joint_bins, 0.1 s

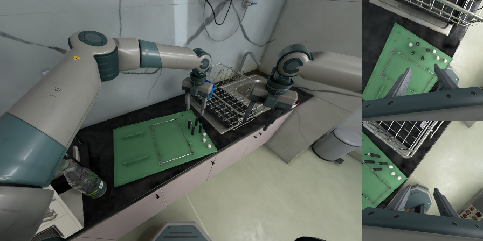R joints 99 59 -91 120 97 -94 92, 509 -313 1119, 0 0 -100, -50 -87 0, 70. L joints 102 2 -109 73 107 -76 37, 653 -75 1064, 0 0 -100, -50 -86 0, 70. Torso joints 799. Base. Head 0 46. Camera 137 -4 1525, 69 0 -72, 0 -100 0

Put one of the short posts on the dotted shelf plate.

128 128 128 128 128 128 128 140 122 127 126 126 124 132 129 140 128 128 128 128 128 128
